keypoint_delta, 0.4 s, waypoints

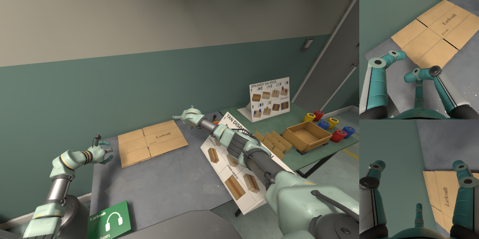R 42 595 725, -11 63 77, -49 64 -59, 142, tips 0 -82 146, 71 41 147, -71 41 147. L -374 635 489, 27 62 74, 92 -38 -2, 53, tips 0 -23 115, 35 -19 147, -35 -19 147. Base. Head -18 40. Camera 761, 0 65 76, 100 0 0

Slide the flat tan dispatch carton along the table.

R484521486498512498484495493t500500501i499500500 L503509514488507501496502496t500500497i500500500m500500500 B500500500
